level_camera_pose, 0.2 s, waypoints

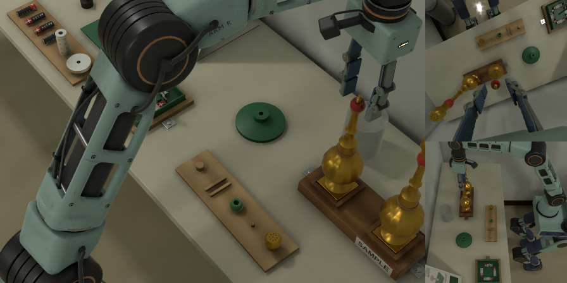R 233 803 717, -1 100 0, -51 0 86, 52. Base. Camera 1087, 0 79 61, 100 0 0
R558701429499600500449500586052 B500500500

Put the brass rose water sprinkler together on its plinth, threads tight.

R557698429499600500446500584052
